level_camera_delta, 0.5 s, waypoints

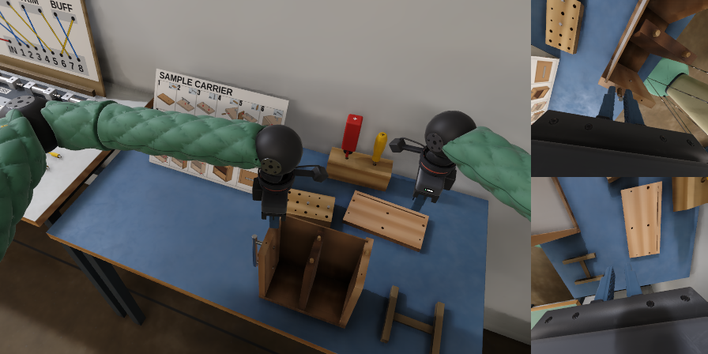R 346 700 521, 1 100 0, 38 0 92, 18. L 21 684 464, 0 100 -1, -9 -1 -100, 16. Base. Camera 931, 0 76 65, 100 0 0

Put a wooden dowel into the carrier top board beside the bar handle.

R500500500500500500499 L499490488501499500500 B500500500
